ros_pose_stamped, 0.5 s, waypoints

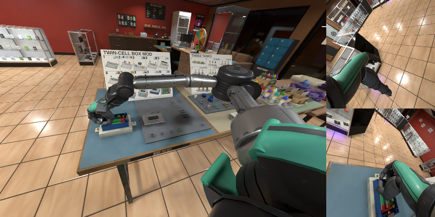R 517 -99 52, 4 3 -100, 77 64 5, 0, tips 17 37 107, 19 54 108, 6 45 66, -10 42 59, -21 41 53. L 477 360 298, 0 0 -100, -85 -53 0, 96, tips 15 12 123, 21 -106 124, 4 -106 125, -13 -107 122, -28 -104 102. Base. Head -40 30. Camera 134 -58 391, 58 -56 -59, -64 -76 9
right_pose: {position: {x: 0.5172, y: -0.0995, z: 0.0523}, orientation: {x: 0.425, y: 0.905, z: 0.023, w: 0.012}}
right_gripper: {position: 0.0000}
right_thumb: {thumb_x: 0.0173, thumb_y: 0.0366, thumb_z: 0.1066}
right_index: {index_x: 0.0192, index_y: 0.0545, index_z: 0.1081}
right_middle: {middle_x: 0.0065, middle_y: 0.0447, middle_z: 0.0660}
right_ring: {ring_x: -0.0098, ring_y: 0.0418, ring_z: 0.0589}
right_little: {little_x: -0.0212, little_y: 0.0408, little_z: 0.0529}
left_pose: {position: {x: 0.4772, y: 0.3595, z: 0.2975}, orientation: {x: -0.875, y: 0.485, z: -0.001, w: 0.000}}
left_gripper: {position: 0.0960}
left_thumb: {thumb_x: 0.0151, thumb_y: 0.0120, thumb_z: 0.1231}
left_index: {index_x: 0.0211, index_y: -0.1057, index_z: 0.1242}
left_middle: {middle_x: 0.0040, middle_y: -0.1062, middle_z: 0.1253}
left_ring: {ring_x: -0.0125, ring_y: -0.1069, ring_z: 0.1215}
left_little: {little_x: -0.0281, little_y: -0.1044, little_z: 0.1022}
base: {forward: 0.0000, left: 0.0000, turn_left: 0.000}
head: {pan: -0.704, tilt: 0.522}

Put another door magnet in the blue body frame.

right_pose: {position: {x: 0.5169, y: -0.0993, z: 0.0466}, orientation: {x: 0.420, y: 0.907, z: 0.023, w: 0.014}}
right_thumb: {thumb_x: 0.0185, thumb_y: 0.0405, thumb_z: 0.1046}
right_index: {index_x: 0.0192, index_y: 0.0511, index_z: 0.1063}
right_middle: {middle_x: 0.0065, middle_y: 0.0437, middle_z: 0.0660}
right_ring: {ring_x: -0.0099, ring_y: 0.0418, ring_z: 0.0590}
right_little: {little_x: -0.0212, little_y: 0.0408, little_z: 0.0539}
left_pose: {position: {x: 0.4770, y: 0.3593, z: 0.2972}, orientation: {x: -0.872, y: 0.489, z: -0.001, w: 0.002}}
